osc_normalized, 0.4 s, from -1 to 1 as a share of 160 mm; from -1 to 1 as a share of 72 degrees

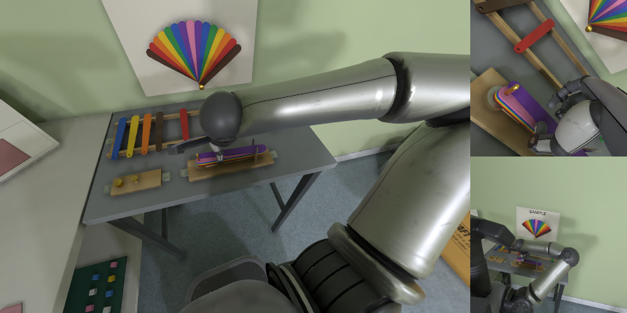R 395 -80 48, -7 1 -100, 98 -18 -7, 13, tips 14 21 91, 14 58 92, 5 36 62, -8 34 55. Base. Camera 121 -27 389, 58 -21 -79, -34 -94 0

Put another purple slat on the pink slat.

[0.005, 0.001, -0.028, 0.000, 0.000, 0.000, 0.81, 0.006, 0.033, 0.005, 0.004, -0.029, 0.000, 0.007, 0.000, -0.001, 0.000, 0.000, 0.000, 0.000, 0.000, 0.000]
